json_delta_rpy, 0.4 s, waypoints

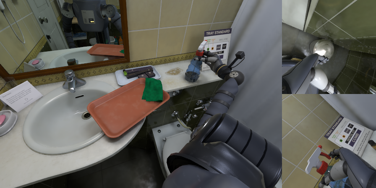R 354 -751 975, 98 19 1, 19 -98 2, 88, tips 15 -5 125, 21 97 126, 4 99 125, -13 100 122, -28 101 104. L 260 243 483, 69 -70 -20, -22 -46 86, 96, tips 15 12 123, 21 -106 124, 4 -106 125, -13 -107 122, -28 -104 102. Base. Head -44 43. Camera 110 -57 1285, 53 -51 -68, -69 -72 0

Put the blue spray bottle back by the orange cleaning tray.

{"right": {"position": {"x": -1.3, "y": -1.6, "z": 4.3}, "rotation": {"roll": 1.0, "pitch": 0.4, "yaw": -0.6}, "grip": 0.89, "thumb": {"thumb_x": -0.4, "thumb_y": 0.4, "thumb_z": -0.3}, "index": {"index_x": 0.0, "index_y": -2.4, "index_z": 0.0}, "middle": {"middle_x": 0.0, "middle_y": -4.9, "middle_z": -0.2}, "ring": {"ring_x": 0.0, "ring_y": -5.2, "ring_z": 0.0}, "little": {"little_x": 0.0, "little_y": -3.0, "little_z": 1.5}}, "head": {"pan": 0.1, "tilt": 0.0}}
